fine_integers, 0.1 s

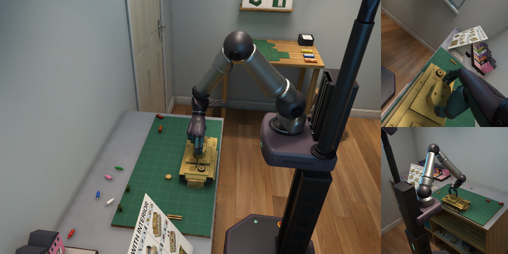R 413 32 137, 2 -1 -100, -1 100 -1, 64, tips 14 8 124, 24 87 126, 7 87 125, -10 43 56, -22 42 51. Base. Camera 291 1112 1010, 12 -81 -58, -99 -15 0
41289,3249,13676,-144,31199,-84,6399,1396,825,12410,2373,8718,12561,663,8731,12546,-998,4320,5593,-2188,4152,5093,0,0,0

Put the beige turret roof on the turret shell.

41294,3259,13306,-141,31194,-81,4907,1404,1712,12376,2350,8339,12570,647,8259,12491,-1010,4345,5584,-2147,4153,5086,-14,-5,-1
